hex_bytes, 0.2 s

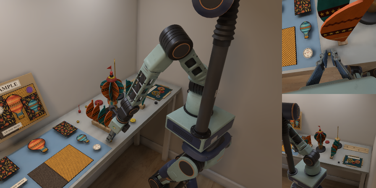R -140 770 810, -38 90 22, 50 0 87, 14. Base. Camera 794, 2 52 85, 100 -3 0

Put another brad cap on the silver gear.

83881478F7F57C283AFFF800800800
